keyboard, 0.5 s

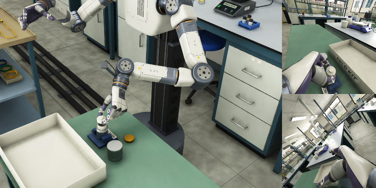R -421 539 1313, 53 15 -83, -83 -7 -55, 96, tips 15 -12 123, 21 106 124, 4 106 125, -13 107 122, -28 104 102. L -131 807 992, -59 76 -28, -43 0 90, 19, tips 15 -22 124, 15 -66 125, 7 -45 62, -10 -42 56, -22 -42 51. Camera 1710, 1 57 82, 100 -2 0

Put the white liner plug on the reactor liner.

L> f12 x15
